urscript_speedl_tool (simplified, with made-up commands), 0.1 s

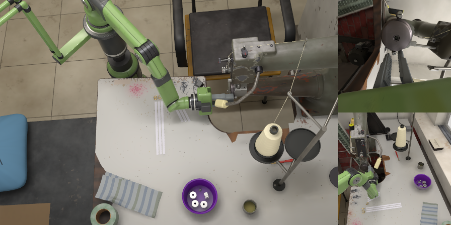R 117 1326 603, 100 0 4, -1 -93 38, 18. Camera 1406, -9 92 39, 99 10 0

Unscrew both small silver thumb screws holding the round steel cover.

speedl(in_tool([0.000, 0.000, 0.000, 0.00, 0.00, 0.00]), a=5)
rq_move(200)
